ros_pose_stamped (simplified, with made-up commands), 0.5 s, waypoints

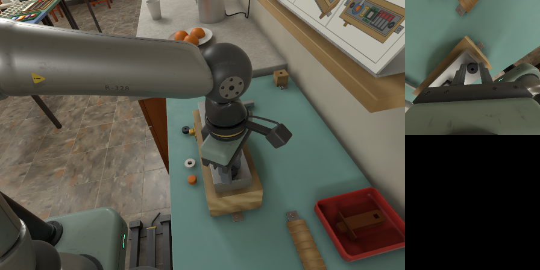R 465 100 131, 0 0 -100, -61 -79 0, 32. Camera 423 -174 524, 0 70 -71, 98 -13 -13
pose: {position: {x: 0.4652, y: 0.1003, z: 0.1308}, orientation: {x: -0.946, y: 0.325, z: -0.001, w: 0.001}}
gripper: {position: 0.0322}

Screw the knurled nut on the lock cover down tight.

pose: {position: {x: 0.4655, y: 0.1004, z: 0.1305}, orientation: {x: -0.977, y: -0.211, z: 0.000, w: -0.002}}
